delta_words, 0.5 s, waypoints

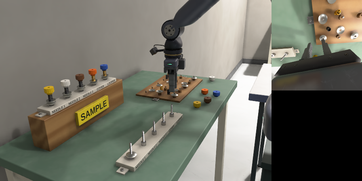R 127 349 965, 0 100 0, 32 0 95, 34. Base. Camera 410, -2 35 94, 100 5 0

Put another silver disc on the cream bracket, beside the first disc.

R right 9 down 13 away 23 tipaway 0 B500500500
